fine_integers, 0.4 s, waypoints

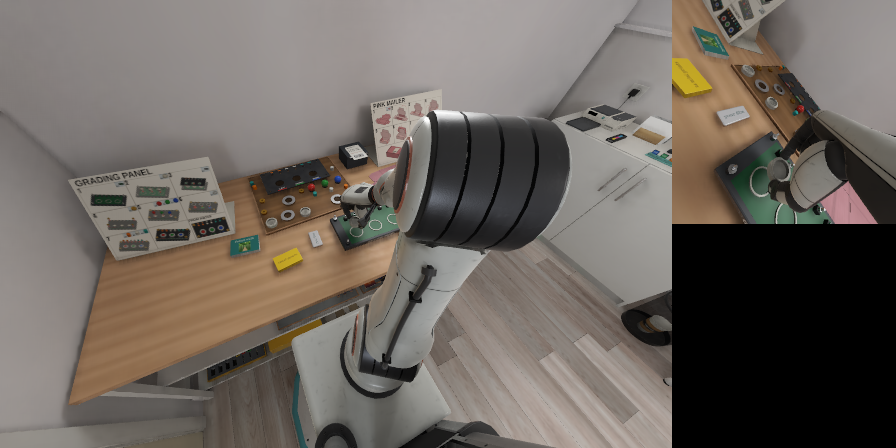R 485 -158 76, 5 -12 -99, 94 34 1, 24, tips 21 35 177, 21 96 178, 9 64 89, -14 60 80, -31 59 72. Base. Camera 10 126 732, 58 -25 -78, -40 -92 0
48483,-15771,7640,17386,24842,-996,2387,2122,3502,17652,2094,9630,17765,893,6409,8924,-1445,6025,8003,-3124,5948,7240,0,0,0

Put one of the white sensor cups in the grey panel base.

48461,-15831,7226,17430,24815,-1188,830,2212,4668,17422,2274,8548,17562,893,6368,8949,-1467,6021,8016,-3067,5944,7220,-1,2,-1
